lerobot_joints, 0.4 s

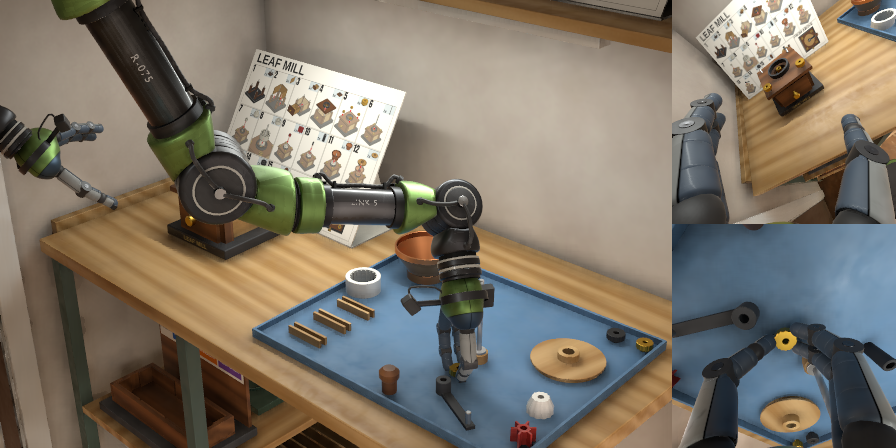R joints 31 17 63 -37 -85 -80, 457 -516 24, 3 4 -100, 58 81 5, 15, tips 0 -17 145, 12 15 147, -12 16 146. L joints -12 -53 135 37 -50 24, 307 133 211, 88 -10 -46, -37 -76 -54, 126, tips 0 75 145, 12 -74 147, -12 -74 147. Torso joints 810. Base. Camera -570 -1291 880, 64 63 -44, 69 -72 -3
{"right_j1.pos": 31.0, "right_j2.pos": 17.2, "right_j3.pos": 63.1, "right_j4.pos": -37.1, "right_j5.pos": -84.7, "right_j6.pos": -80.4, "right_grip.pos": 12, "right_thumb_x.pos": 0.0, "right_thumb_y.pos": -16.6, "right_thumb_z.pos": 144.9, "right_index_x.pos": 11.5, "right_index_y.pos": 15.2, "right_index_z.pos": 146.8, "right_middle_x.pos": -11.5, "right_middle_y.pos": 15.5, "right_middle_z.pos": 146.5, "left_j1.pos": -11.6, "left_j2.pos": -53.2, "left_j3.pos": 135.1, "left_j4.pos": 37.0, "left_j5.pos": -50.3, "left_j6.pos": 24.0, "left_grip.pos": 100, "left_thumb_x.pos": 0.0, "left_thumb_y.pos": 75.2, "left_thumb_z.pos": 145.4, "left_index_x.pos": 11.5, "left_index_y.pos": -74.0, "left_index_z.pos": 146.6, "left_middle_x.pos": -11.5, "left_middle_y.pos": -74.0, "left_middle_z.pos": 146.6, "t1.pos": 810.4, "forward.pos": 0.0, "left.pos": 0.0, "turn_left.pos": 0.0}

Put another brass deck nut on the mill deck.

{"right_j1.pos": 30.9, "right_j2.pos": 16.9, "right_j3.pos": 64.7, "right_j4.pos": -37.1, "right_j5.pos": -85.7, "right_j6.pos": -81.2, "right_grip.pos": 0, "right_thumb_x.pos": 0.0, "right_thumb_y.pos": -8.6, "right_thumb_z.pos": 142.0, "right_index_x.pos": 11.5, "right_index_y.pos": 7.7, "right_index_z.pos": 143.8, "right_middle_x.pos": -11.5, "right_middle_y.pos": 9.5, "right_middle_z.pos": 144.5, "left_j1.pos": -11.5, "left_j2.pos": -53.3, "left_j3.pos": 135.1, "left_j4.pos": 37.0, "left_j5.pos": -50.3, "left_j6.pos": 23.9, "left_grip.pos": 100, "left_thumb_x.pos": 0.0, "left_thumb_y.pos": 75.2, "left_thumb_z.pos": 145.4, "left_index_x.pos": 11.5, "left_index_y.pos": -74.1, "left_index_z.pos": 146.5, "left_middle_x.pos": -11.5, "left_middle_y.pos": -74.1, "left_middle_z.pos": 146.5, "t1.pos": 810.5, "forward.pos": 0.0, "left.pos": -0.1, "turn_left.pos": 0.0}
